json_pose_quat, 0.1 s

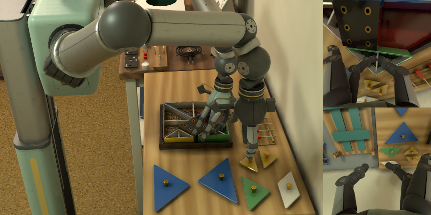R 513 -386 254, 0 0 -100, 0 100 0, 40, tips 0 -30 145, 23 100 131, 0 28 146, -23 100 131. L 484 -26 46, -12 -12 -99, 73 66 -17, 0, tips 0 9 144, 23 -92 138, 0 -7 146, -23 -101 130. Camera 306 -1386 1036, 0 84 -55, 100 -3 -4
{"right": {"position": [0.513, -0.386, 0.254], "rotation": [0.001, 0.000, -1.000, -0.001], "gripper": 0.040, "thumb": [0.000, -0.030, 0.145], "index": [0.023, 0.100, 0.131], "middle": [0.000, 0.028, 0.146], "ring": [-0.023, 0.100, 0.131]}, "left": {"position": [0.484, -0.026, 0.046], "rotation": [0.029, -0.402, -0.912, 0.078], "gripper": 0.000, "thumb": [0.000, 0.009, 0.144], "index": [0.023, -0.092, 0.138], "middle": [0.000, -0.007, 0.146], "ring": [-0.023, -0.101, 0.130]}}

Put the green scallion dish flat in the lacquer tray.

{"right": {"rotation": [0.000, 0.000, -1.000, -0.001], "index": [0.023, 0.104, 0.127], "middle": [0.000, 0.028, 0.147], "ring": [-0.023, 0.104, 0.127]}, "left": {"position": [0.484, -0.026, 0.041], "thumb": [0.000, -0.005, 0.137], "index": [0.023, -0.097, 0.134], "middle": [0.000, 0.015, 0.134]}}
